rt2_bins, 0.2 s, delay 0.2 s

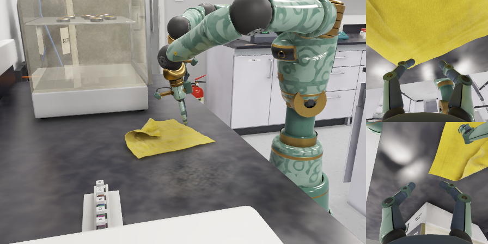R 403 63 111, 0 0 -100, 61 79 0, 34, tips 0 -23 96, 0 22 97. L 387 178 51, -22 -8 -97, 1 -100 8, 34, tips 0 22 96, 0 -23 97. Camera 397 1079 355, 0 -94 -33, -100 0 0

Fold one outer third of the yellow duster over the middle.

0 134 131 120 127 129 119 149 128 128 128 128 128 128 123 135 130 127 122 103 151 128 128 128 128 128 128
